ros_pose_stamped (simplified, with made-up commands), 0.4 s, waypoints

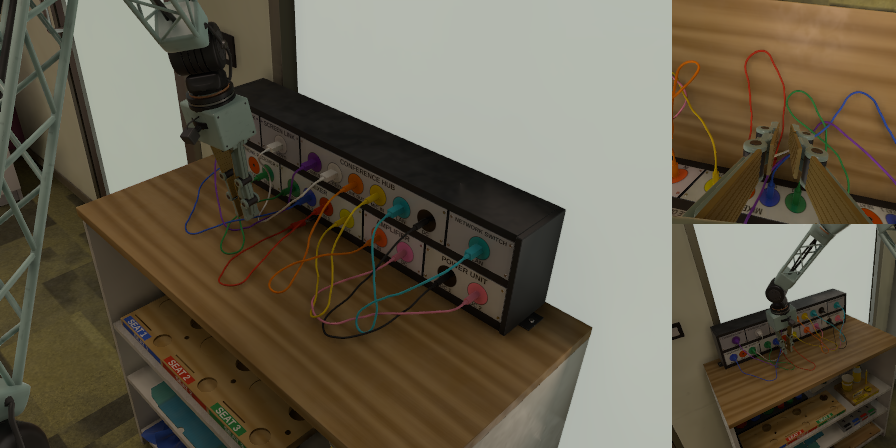R 414 -651 98, -11 -14 -99, 99 -1 -11, 17. Base. Camera -547 -4 817, 60 -57 -56, -69 -73 0
pose: {position: {x: 0.4136, y: -0.6511, z: 0.0983}, orientation: {x: 0.704, y: 0.705, z: -0.086, w: 0.011}}
gripper: {position: 0.0174}
base: {forward: 0.0000, left: 0.0000, turn_left: 0.000}

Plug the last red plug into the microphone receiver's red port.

pose: {position: {x: 0.4021, y: -0.6190, z: 0.0674}, orientation: {x: 0.715, y: 0.699, z: -0.015, w: 0.012}}
base: {forward: -0.0001, left: 0.0001, turn_left: 0.000}
